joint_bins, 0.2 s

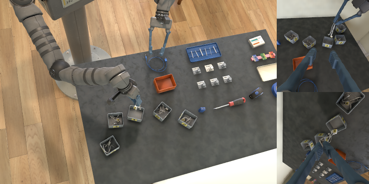R joints 64 8 -33 77 87 -127 -23, 699 -62 1034, 35 25 -90, -89 -22 -40, 0. L joints 105 64 -102 125 86 -46 -138, 559 150 1098, 58 -53 -61, -67 -74 0, 36. Camera 941 -390 2226, -22 28 -93, 60 80 10

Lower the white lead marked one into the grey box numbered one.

128 128 128 128 128 128 128 0 128 128 128 128 128 128 128 74
